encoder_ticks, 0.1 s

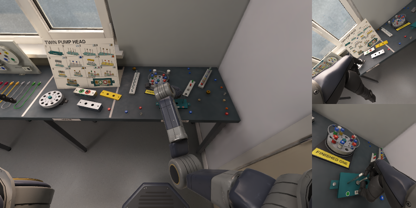R joints -40 36 26 71 -45 -73 45, 603 -85 45, 9 -5 -99, 87 -49 10, 6, tips 18 32 106, 18 62 108, 6 44 71, -10 41 64, -22 40 56. L joints -83 -67 144 108 80 -109 -6, 317 470 311, 0 0 -100, -100 0 0, 72, tips 15 12 123, 15 -106 124, 6 -44 75, -10 -40 66, -21 -39 60. Torso joints 581. Base. Head 0 52. Camera 108 2 636, 62 0 -79, 0 -100 0
1595,2457,2344,2861,1535,1220,2557,6,18,32,106,18,62,108,6,44,71,-10,41,64,-22,40,56,1103,1289,3684,3274,2963,808,1985,72,15,12,123,15,-106,124,6,-44,75,-10,-40,66,-21,-39,60,581,0,0,2048,2049,2639

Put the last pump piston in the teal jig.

1595,2458,2343,2863,1535,1217,2555,6,18,32,106,18,63,108,6,44,73,-10,41,66,-22,40,58,1103,1289,3684,3274,2963,807,1985,71,15,12,123,16,-106,124,6,-43,75,-10,-40,67,-21,-39,60,581,0,0,2048,2049,2639
